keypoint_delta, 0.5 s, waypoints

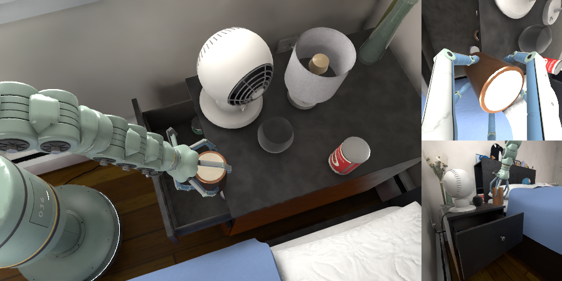R 2 968 287, 50 86 9, 71 -34 -62, 95, tips 0 -56 191, 50 -16 191, 32 45 191, -29 40 191, -56 -18 191. Camera 1373, 0 93 37, 100 0 0

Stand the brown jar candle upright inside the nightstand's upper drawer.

R443589543518497481476510477t500533494i445515483m478465492r531454482l548511489
